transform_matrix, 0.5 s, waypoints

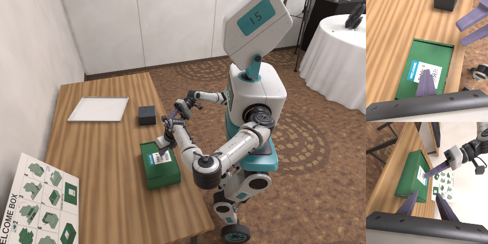R 444 9 150, 49 80 -35, 40 15 90, 60. L 468 151 108, 33 -19 -92, -71 -69 -11, 0. Base. Camera 301 887 953, 6 -76 -65, -100 -7 0
right matrix: -0.775 0.401 0.489 0.444 0.583 0.153 0.798 0.009 0.245 0.903 -0.352 0.150; gripper: 0.060
left matrix: 0.617 -0.713 0.333 0.468 -0.695 -0.692 -0.195 0.151 0.369 -0.111 -0.923 0.108; gripper: 0.000
base: 0.000 0.000 0.000

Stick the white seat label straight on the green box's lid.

right matrix: -0.774 0.402 0.489 0.448 0.583 0.152 0.798 -0.001 0.247 0.903 -0.352 0.153
left matrix: 0.613 -0.718 0.329 0.456 -0.698 -0.688 -0.201 0.147 0.371 -0.107 -0.923 0.091
